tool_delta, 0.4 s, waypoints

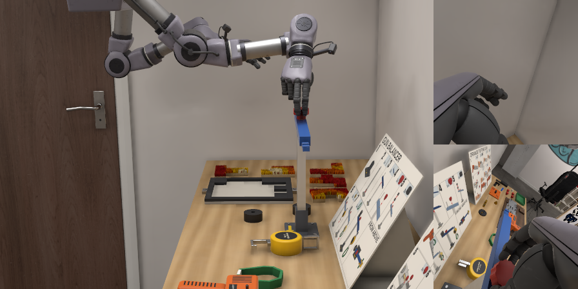R 218 308 1701, 0 100 1, -25 1 -97, 35, tips 15 21 124, 23 70 125, 5 72 125, -12 43 56, -28 40 50. L 150 236 2258, 79 58 -19, -38 22 -90, 96, tips 15 12 123, 26 -105 124, 5 -106 125, -16 -106 122, -40 -102 103. Base. Camera 650, -1 23 97, 100 3 0

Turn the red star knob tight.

R499499501499500400511t499496500i501507500m500505500r500499504l500499504 L499500499 B500500500
